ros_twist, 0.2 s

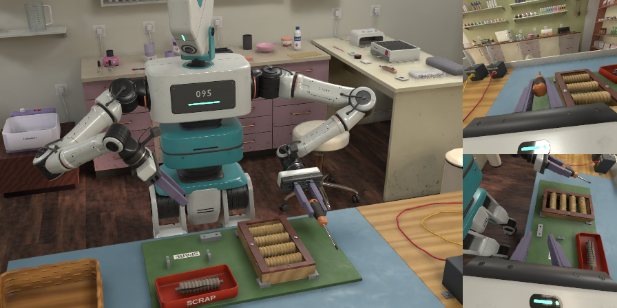R 380 -115 167, -2 61 -79, 100 3 0, 43. L 473 262 115, 97 4 -25, 5 -100 1, 29. Base. Camera 1748 -248 927, -89 18 -42, 21 98 -3

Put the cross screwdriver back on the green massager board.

right_twist: {linear: {x: 0.000, y: 0.000, z: 0.000}, angular: {x: 0.00, y: 0.00, z: 0.00}}
right_gripper: {position: 0.043}
left_twist: {linear: {x: -0.090, y: 0.035, z: -0.132}, angular: {x: 0.06, y: -0.42, z: -0.08}}
left_gripper: {position: 0.000}
cmd_vel: {linear: {x: 0.000, y: 0.000}, angular: {z: 0.00}}
